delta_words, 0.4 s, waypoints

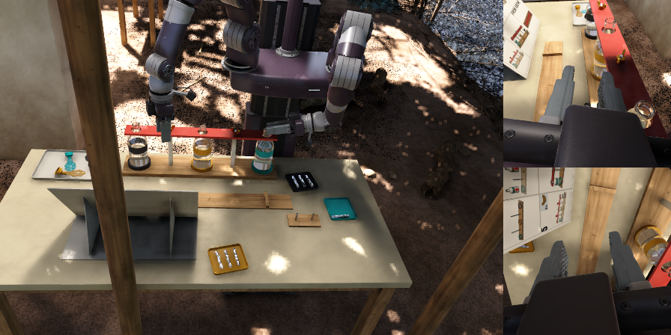R -204 736 1062, 0 100 0, -40 0 92, 50. L 148 804 1246, -96 28 3, 8 18 98, 30. Base. Camera 1071, 6 62 78, 100 -10 0

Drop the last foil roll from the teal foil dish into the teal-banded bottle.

R right 0 tipaway 0 L right 52 down 27 near 76 tipnear 12 ccw 7 tipright 24 B500500500
